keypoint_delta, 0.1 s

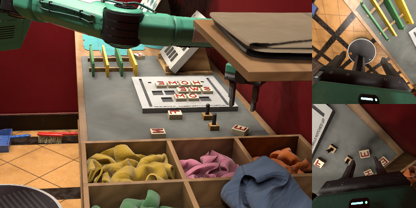R 276 534 1386, 0 100 0, 86 0 -51, 56. L -362 352 1946, 0 100 0, 73 0 -68, 110. Base. Camera 636, 1 37 93, 100 -4 0

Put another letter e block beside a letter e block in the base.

R502532499500500499500499499 L500500500500500500500501500 B500500500
